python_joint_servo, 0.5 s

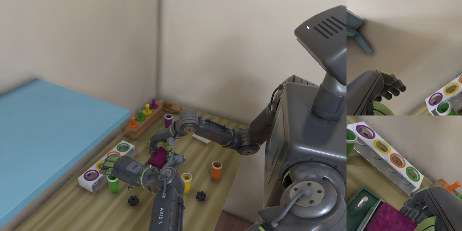R joints 16 16 -24 116 1 -94 35, 464 -166 78, -1 0 -100, 99 -15 -1, 48, tips 15 14 125, 21 77 126, 4 77 126, -13 77 122, -28 90 109. L joints 55 40 -79 120 -4 -65 77, 518 60 172, 51 -14 -85, -82 21 -53, 82, tips 15 2 125, 21 -95 126, 4 -96 126, -13 -96 122, -27 -94 107. Torso joints 425. Base. Camera 218 567 817, 22 -79 -58, -95 -30 5
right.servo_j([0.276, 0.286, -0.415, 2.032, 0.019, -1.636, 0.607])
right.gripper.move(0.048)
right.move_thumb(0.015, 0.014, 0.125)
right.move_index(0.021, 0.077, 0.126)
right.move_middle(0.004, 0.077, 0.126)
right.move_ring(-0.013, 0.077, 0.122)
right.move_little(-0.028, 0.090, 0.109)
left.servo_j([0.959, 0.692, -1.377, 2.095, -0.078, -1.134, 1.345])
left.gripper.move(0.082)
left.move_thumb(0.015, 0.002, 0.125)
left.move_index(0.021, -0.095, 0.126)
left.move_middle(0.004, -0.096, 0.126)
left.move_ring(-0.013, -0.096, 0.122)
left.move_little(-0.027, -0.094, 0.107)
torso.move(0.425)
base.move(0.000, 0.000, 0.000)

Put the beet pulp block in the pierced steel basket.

right.servo_j([0.275, 0.286, -0.415, 2.034, 0.018, -1.635, 0.607])
right.gripper.move(0.052)
right.move_thumb(0.015, 0.011, 0.125)
right.move_index(0.021, 0.080, 0.125)
right.move_middle(0.004, 0.080, 0.125)
right.move_ring(-0.013, 0.080, 0.122)
right.move_little(-0.028, 0.093, 0.107)
left.move_thumb(0.015, 0.003, 0.125)
left.move_ring(-0.013, -0.097, 0.121)
left.move_little(-0.028, -0.097, 0.106)
